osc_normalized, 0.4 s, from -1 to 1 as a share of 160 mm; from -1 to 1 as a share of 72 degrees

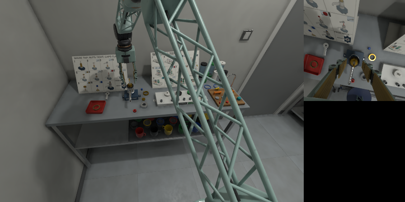R 899 282 165, 0 0 -100, 7 -100 0, 65. Camera 62 201 737, 72 -8 -69, -10 -99 0

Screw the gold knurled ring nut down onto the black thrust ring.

[0.030, -0.157, 0.354, 0.003, 0.002, 0.201, 0.23]
